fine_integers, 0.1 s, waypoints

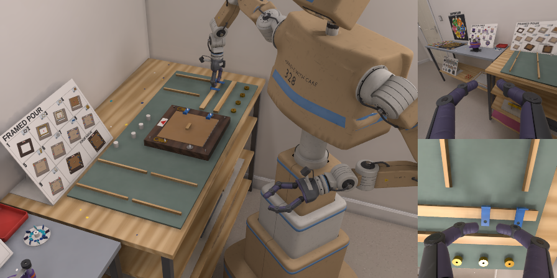R 8 -687 848, 0 0 -100, -76 -65 0, 28, tips 0 -22 130, 0 22 130. L 330 179 970, 91 -33 -27, -34 -94 0, 34, tips 0 25 146, 0 -25 146. Base. Camera 968 905 1937, -40 -69 -61, -87 50 1
846,-68679,84792,28520,-13125,-38,2782,0,-2223,12963,0,2220,13048,32979,17889,96960,23119,-4034,17585,3376,0,2508,14556,0,-2528,14619,0,0,0

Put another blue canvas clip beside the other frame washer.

878,-68620,84608,28482,-13151,-15,2795,0,-2235,12965,0,2147,13056,32960,17884,96968,23122,-4031,17577,3513,0,2509,14555,0,-2527,14622,56,45,-8
